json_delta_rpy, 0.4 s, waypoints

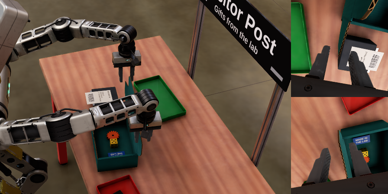R 585 -246 1025, -1 9 -100, -100 -3 0, 34. L 574 92 1025, 0 -9 -100, -100 -4 0, 34. Base. Camera 338 -1312 2239, 17 72 -68, 98 -17 6

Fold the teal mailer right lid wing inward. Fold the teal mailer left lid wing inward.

{"right": {"position": {"x": -1.5, "y": 2.1, "z": -26.4}, "rotation": {"roll": 0.0, "pitch": 0.1, "yaw": 0.1}}, "left": {"position": {"x": -1.5, "y": -2.9, "z": -26.6}, "rotation": {"roll": 0.0, "pitch": 0.1, "yaw": 0.0}}}
